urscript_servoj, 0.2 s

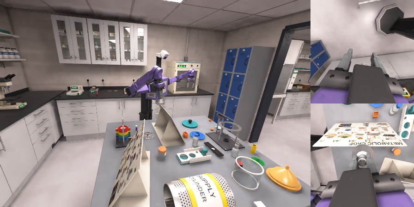R joints 100 106 117 103 1 -164 29, 312 -537 359, 13 16 -98, 76 -65 0, 25. L joints 99 77 108 117 -15 -148 34, 401 331 312, 0 0 -100, -94 -34 0, 58. Torso joints 825. Base. Camera 705 -1506 646, -39 86 -32, 91 42 4
servoj([1.7406, 1.8437, 2.0392, 1.7902, 0.0122, -2.8622, 0.5034]) # right
rq_move(186) # right
servoj([1.7319, 1.3419, 1.8843, 2.0491, -0.2535, -2.5846, 0.5990]) # left
rq_move(98) # left
set_torso([0.825])
set_base([0.000, 0.000, 0.0000])

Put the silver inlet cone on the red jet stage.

servoj([1.6408, 1.9923, 2.0890, 1.7353, -0.0597, -2.7959, 0.2699]) # right
rq_move(202) # right
servoj([1.7954, 1.3373, 1.8302, 2.0366, -0.2359, -2.5893, 0.5994]) # left
set_torso([0.819])
set_base([0.000, 0.000, 0.0005])
